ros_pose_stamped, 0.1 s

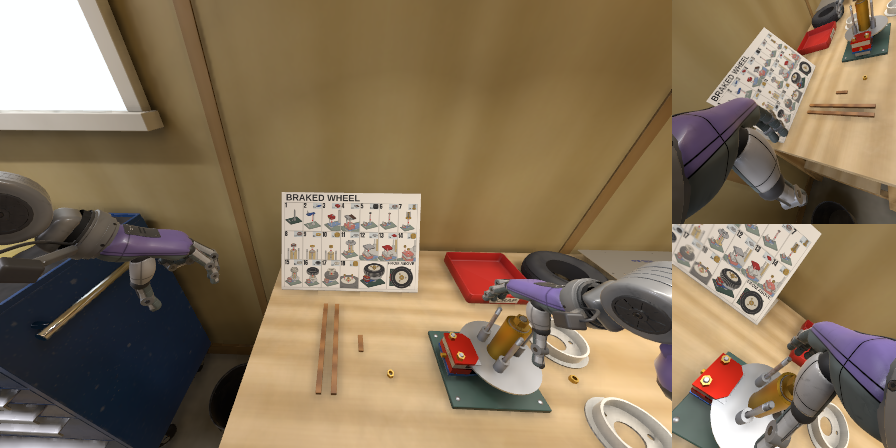R 424 -328 975, -3 0 -100, 100 4 -3, 96, tips 15 -21 118, 21 114 120, 4 114 121, -12 115 117. L 422 270 1068, 0 0 -100, -70 71 0, 75, tips 15 -2 125, 24 -92 126, 7 -92 126, -10 -40 66. Base. Head 1 33. Camera 160 2 1373, 84 2 -54, 2 -100 0
right_pose: {position: {x: 0.4236, y: -0.3283, z: 0.9747}, orientation: {x: -0.694, y: -0.720, z: 0.009, w: 0.012}}
right_gripper: {position: 0.0960}
right_thumb: {thumb_x: 0.0149, thumb_y: -0.0211, thumb_z: 0.1178}
right_index: {index_x: 0.0209, index_y: 0.1138, index_z: 0.1196}
right_middle: {middle_x: 0.0044, middle_y: 0.1139, middle_z: 0.1213}
right_ring: {ring_x: -0.0125, ring_y: 0.1147, ring_z: 0.1171}
left_pose: {position: {x: 0.4218, y: 0.2703, z: 1.0676}, orientation: {x: -0.380, y: 0.925, z: -0.001, w: 0.001}}
left_gripper: {position: 0.0745}
left_thumb: {thumb_x: 0.0154, thumb_y: -0.0021, thumb_z: 0.1245}
left_index: {index_x: 0.0242, index_y: -0.0917, index_z: 0.1257}
left_middle: {middle_x: 0.0065, middle_y: -0.0916, middle_z: 0.1256}
left_ring: {ring_x: -0.0098, ring_y: -0.0400, ring_z: 0.0657}
base: {forward: 0.0000, left: 0.0000, turn_left: 0.000}
head: {pan: 0.020, tilt: 0.573}

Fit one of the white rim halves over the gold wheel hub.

right_pose: {position: {x: 0.4378, y: -0.3792, z: 0.9786}, orientation: {x: -0.696, y: -0.718, z: 0.006, w: 0.008}}
right_thumb: {thumb_x: 0.0149, thumb_y: -0.0201, thumb_z: 0.1188}
right_index: {index_x: 0.0211, index_y: 0.1118, index_z: 0.1206}
right_middle: {middle_x: 0.0044, middle_y: 0.1122, middle_z: 0.1220}
right_ring: {ring_x: -0.0125, ring_y: 0.1130, ring_z: 0.1184}
left_pose: {position: {x: 0.4219, y: 0.2703, z: 1.0675}, orientation: {x: -0.380, y: 0.925, z: -0.001, w: 0.000}}
left_gripper: {position: 0.0742}
left_index: {index_x: 0.0242, index_y: -0.0918, index_z: 0.1257}
left_middle: {middle_x: 0.0065, middle_y: -0.0918, middle_z: 0.1256}
left_ring: {ring_x: -0.0098, ring_y: -0.0401, ring_z: 0.0651}
base: {forward: -0.0001, left: 0.0000, turn_left: 0.000}
head: {pan: 0.022, tilt: 0.570}
